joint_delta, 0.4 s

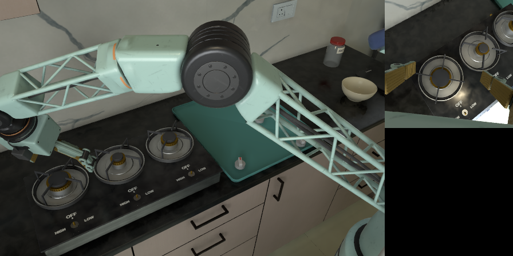R joints -56 48 61 -23 76 104, 677 718 1029, 29 -26 -92, -67 -74 0, 176. Torso joints 21. Camera -103 714 1737, 66 -37 -65, -50 -87 -1

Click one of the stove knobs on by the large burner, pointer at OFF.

R545402678510368337461
